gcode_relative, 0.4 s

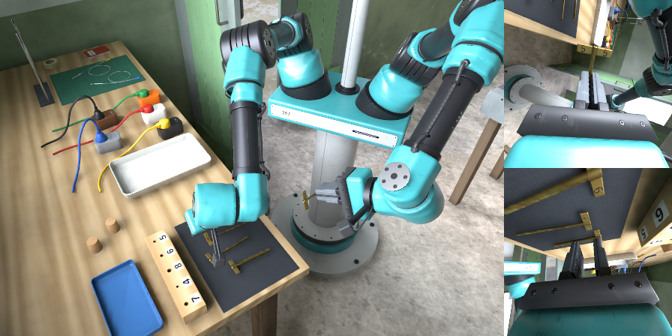R 740 -123 46, -29 -40 -87, 81 -58 -1, 20. L 629 128 168, -10 -90 -42, -23 -39 89, 4. Camera 1178 256 757, -64 -35 -69, -46 89 -3

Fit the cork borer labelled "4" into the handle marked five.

T1 G91 G1 X0.8 Y-2.7 Z-24.5
T2 G91 G1 X0.0 Y0.0 Z0.0 A0.0 B0.0 C0.0 S0.0
